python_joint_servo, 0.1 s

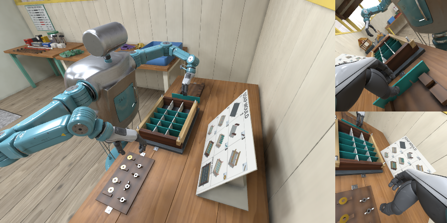R joints 110 93 -81 126 100 -67 -1, 424 -345 172, 0 0 -100, 82 57 0, 52, tips 15 13 124, 21 80 125, 4 80 125. L joints 101 70 -94 103 127 -64 -68, 460 263 73, 0 -9 -100, 0 100 -9, 23, tips 15 -28 124, 22 -66 125, 4 -65 125. Torso joints 214. Base. Camera 726 -631 660, -33 71 -63, 93 37 -7
right.servo_j([1.920, 1.626, -1.417, 2.195, 1.750, -1.163, -0.023])
right.gripper.move(0.052)
right.move_thumb(0.015, 0.013, 0.124)
right.move_index(0.021, 0.080, 0.125)
right.move_middle(0.004, 0.080, 0.125)
left.servo_j([1.757, 1.215, -1.645, 1.796, 2.212, -1.116, -1.180])
left.gripper.move(0.023)
left.move_thumb(0.015, -0.028, 0.124)
left.move_index(0.022, -0.066, 0.125)
left.move_middle(0.004, -0.065, 0.125)
torso.move(0.214)
base.move(0.000, 0.000, 0.000)

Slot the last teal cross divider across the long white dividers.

left.servo_j([1.707, 1.207, -1.653, 1.787, 2.198, -1.075, -1.214])
left.move_middle(0.004, -0.066, 0.125)
